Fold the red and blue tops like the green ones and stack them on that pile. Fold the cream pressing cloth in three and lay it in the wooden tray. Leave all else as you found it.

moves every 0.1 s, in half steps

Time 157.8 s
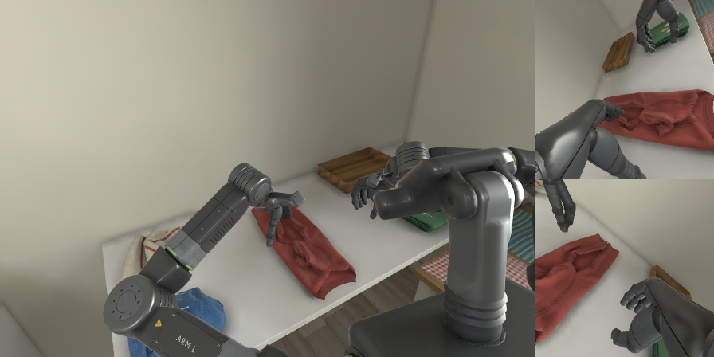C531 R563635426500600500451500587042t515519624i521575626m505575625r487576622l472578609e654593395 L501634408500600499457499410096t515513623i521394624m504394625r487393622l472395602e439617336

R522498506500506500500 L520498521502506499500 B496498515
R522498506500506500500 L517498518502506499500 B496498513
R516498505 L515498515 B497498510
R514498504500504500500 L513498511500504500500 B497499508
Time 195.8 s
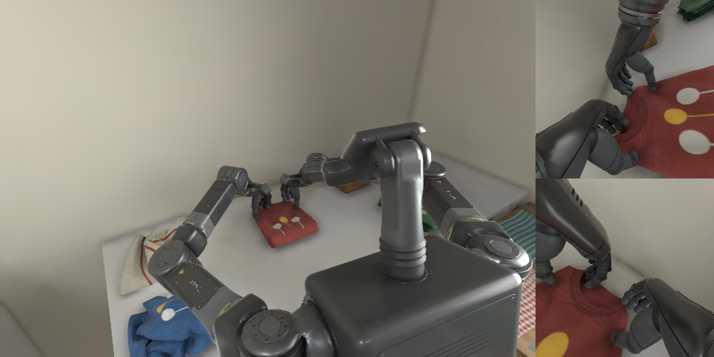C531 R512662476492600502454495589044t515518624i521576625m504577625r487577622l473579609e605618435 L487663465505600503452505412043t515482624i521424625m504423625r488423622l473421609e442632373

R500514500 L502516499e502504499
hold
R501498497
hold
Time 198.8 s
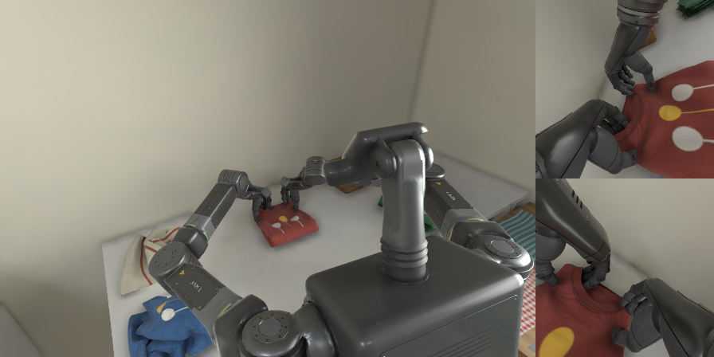C531 R512665476492600501454495589036t515520624i521571625m504572625r487569622l472571609e605619435 L487665465505600503452505412035t515480624i521429625m504429625r488429622l472426609e442632373

R500506500t500504500i500495500m500496500r500494500l500495500 Lt500496500i500505500m500505500r500506500l500505500
Rt500505500i500495500m500496500r500494500l500495500 L501506497t500495500i500506500m500505500r500506500l500505500
Rt500505500i500495500m500496500r500494500 Lt500495500i500506500m500505500r500506500l500505500
Rt500506500i500495500m500496501r500494500l500495500 Lt500495500i500506500m500505500r500506500l500505500
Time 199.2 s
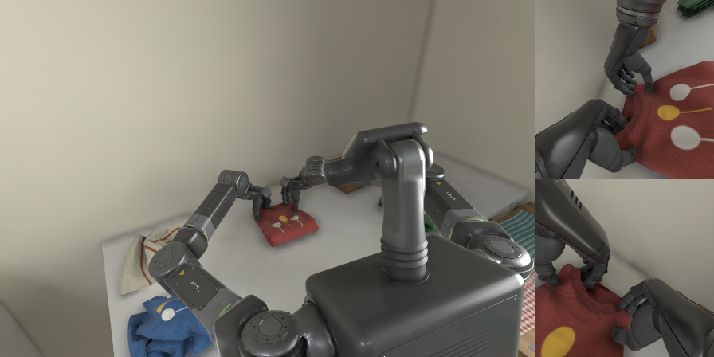C531 R512665476492600501454495589029t515523625i521565625m504567625r487562622l472565609e605619435 L487665465505600503452505412026t515477624i521435626m504435625r488437622l472432609e442633373

Rt500506500i500495500m500496501r500494500l500496500 L500506500t500495500i500507500m500505500r500506500l500505500
R502508499t500507500i500494500m500495500r500494500l500496500 Lt500494500i500507500m500505500r500506500l500506500
Rt499507500i500494500m500494500r500494500l500496500 Lt500494500i500508499m500505500r500506499l500506500
Rt499503499i500493499m500494499r500494499l500496500 Lt500493500i500508499m500505500r500506499l500506500
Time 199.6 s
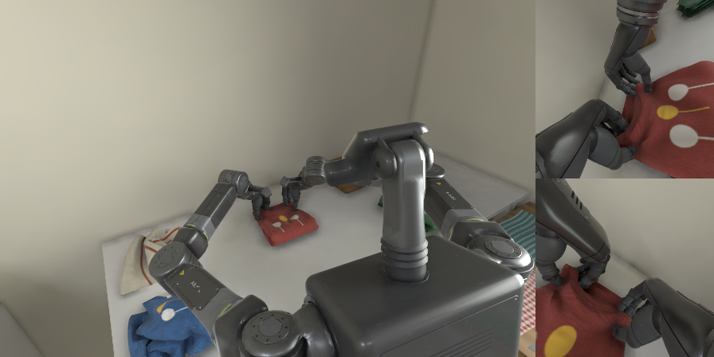C531 R512665476492600501454495589022t516525625i521561626m504563626r487555622l472561609e605619435 L487665465505600503452505412018t515473625i521441626m504440626r488443622l472438609e442633373

R500508500i500492499m500494499r500494499l500496500 Lt500493499i500508499m500506499r500506500l500506500
Ri499493499m500494499r500494500l501495500 Lt500492499m500506499r500505500l500506500
R502506499i499493499m500495500l501495500 Lt500492500i499507499m500505500r500505500l501506500
R502506499t500503500i499493499m500496500l500495500 Lt500498499i499506498m500505500r500505499l501506500
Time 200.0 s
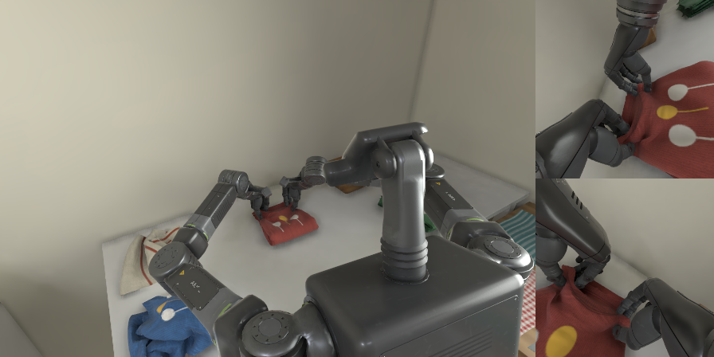C531 R512665476492600501454495589015t515525625i521555626m504555625r487547622l473554609e605619435 L487665465505600503452505412006t515468625i522448626m504446625r488450622l472447610e442633373

Ri500493499m500495500l500495500 Lt500499499m500505500
Ri500493498m500495500 L499506498m500506500
R502506499500500500500m500495500 Lt501489498m500502499r500501500
Rt500506499i499497499m500499500 Lt503475493i499510496m501504497
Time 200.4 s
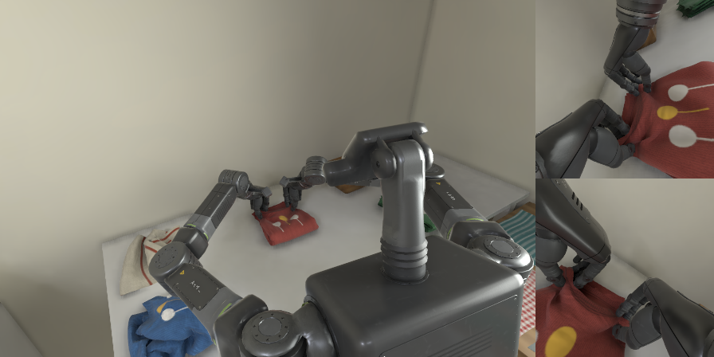C531 R512665476491600501454495589011t515525625i522551626m504550626r487547622l472549609e605619435 L487665465505600503452505412003t515469625i521450625m504450626r487453622l473451610e442633373

Rt501520496i499491497m500497498 Lt504464484i498517492m501507494
R504508498t503533489i498484493m500494496 Lt505462481i498520490m501510494
Rt504540482i497478489m501491494 L499506498i497521490
R502506499t504536483i497478489m501490495
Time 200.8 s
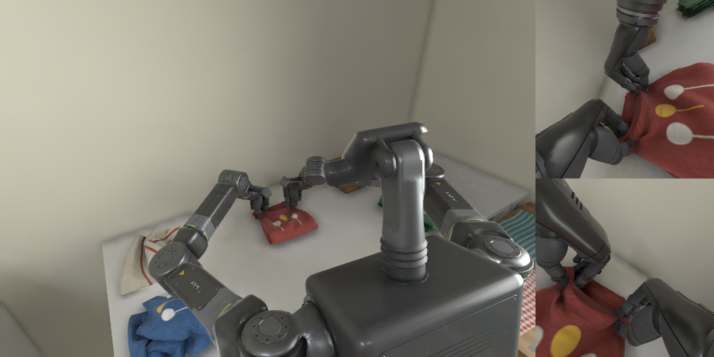C531 R512665476491600501454495589002t515532624i521550625m504549625r487547622l472549609e605620435 L487665465505600503452505412001t515464624i521449626m504449625r487452622l473451610e442633373

Li498522490
R502508499 L499506498t505463482
Rt504536483m501488494 Li497522489m501511494
L499508498i497522489
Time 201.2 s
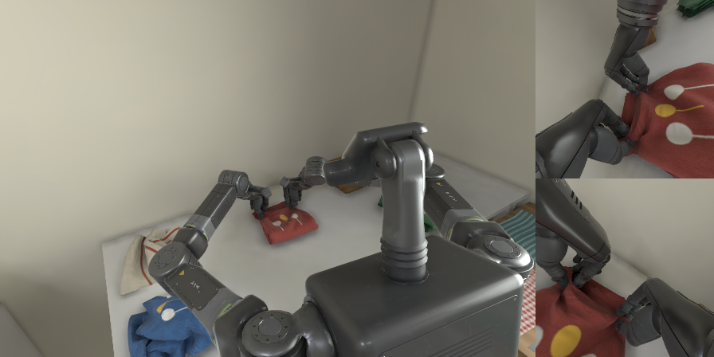C531 R512665476491600501454495589001t515533624i522549625m504549625r487547622l472549609e605620435 L487665465505600503452505412000t515464624i521449626m504449625r487452622l473451610e442633373

Lm500512494
Rt505537483 Lt504463481i497523489
hold
hold
Rm503488494
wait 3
R502502499 L499502498
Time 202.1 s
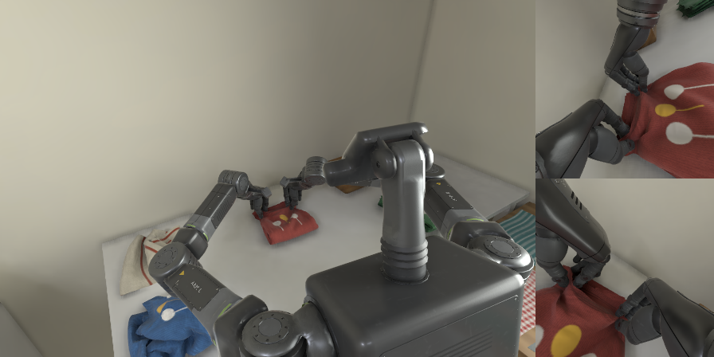C531 R512665476491600501454495589000t515534624i522550625m502548626r487547622l472549609e605620435 L487665465505600503452506412000t516464624i521449626m508449626r487453622l473451610e442633373

R504496498 L500494496
R504488498 L500486496
R505480497t505537482 L500478496
R504472495 L502472495
